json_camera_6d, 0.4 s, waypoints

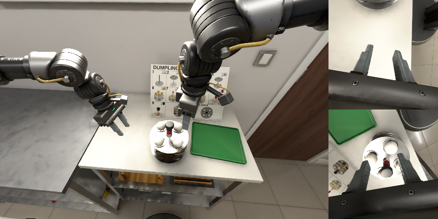R 80 34 435, 0 71 71, -39 65 -65, 52. L -173 81 545, 33 75 58, -33 66 -67, 38. Base. Camera 583, 0 -71 -70
{"right": {"position": [0.080, 0.034, 0.435], "rotation": [0.919, 0.277, -0.281, -0.395, 0.650, -0.649], "gripper": 0.052}, "left": {"position": [-0.173, 0.081, 0.545], "rotation": [0.884, -0.029, -0.467, -0.333, 0.661, -0.672], "gripper": 0.038}, "base": [0.000, 0.000, 0.000]}

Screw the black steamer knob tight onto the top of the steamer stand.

{"right": {"position": [0.088, 0.036, 0.431], "rotation": [0.919, 0.273, -0.284, -0.394, 0.649, -0.651], "gripper": 0.052}, "left": {"position": [-0.174, 0.081, 0.545], "rotation": [0.884, -0.029, -0.467, -0.333, 0.662, -0.672], "gripper": 0.038}, "base": [0.000, 0.000, 0.000]}
